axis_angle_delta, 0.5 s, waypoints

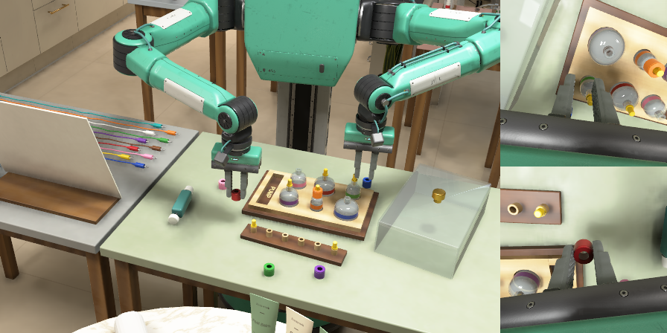R 650 -67 88, 1 0 -100, 2 -100 0, 23. L 566 228 134, 0 0 -100, 2 -100 0, 22. Base. Camera 1887 216 959, -83 -17 -53, -21 98 1

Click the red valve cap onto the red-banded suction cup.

right position: -10.3 14.6 4.4; rotation: 0.24 0.97 0.01 0.8; gripper: 1.0
left position: 13.5 5.8 0.6; rotation: -0.13 -0.35 -0.93 0.6
base: 0.0 0.0 0.0
